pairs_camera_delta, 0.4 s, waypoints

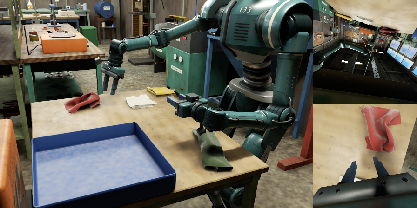R -225 -65 1343, -25 94 25, -72 -35 60, 50. L 72 -21 1052, -52 -32 79, -85 19 -49, 44. Base. Camera 518, 2 -93 -37

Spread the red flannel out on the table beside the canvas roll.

R: position x=-52 y=+4 z=-15 rotation rx=-7.0 ry=+15.0 rz=+9.7 | L: position x=+0 y=+0 z=+0 | base forward=+0 left=+0 turn_left=+0.0
